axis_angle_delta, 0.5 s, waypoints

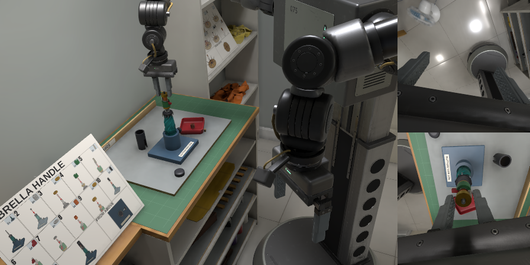R 477 -345 271, 0 0 -100, 79 -62 0, 32. L 453 442 382, 0 0 -100, 0 -100 0, 110. Base. Camera 757 845 902, -26 -79 -56, -92 37 -10

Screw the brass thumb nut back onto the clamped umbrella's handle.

right position: 0.0 0.0 0.0; rotation: 0.00 0.00 1.00 66.2
left position: 0.0 0.0 0.0
base: 0.0 0.0 0.0
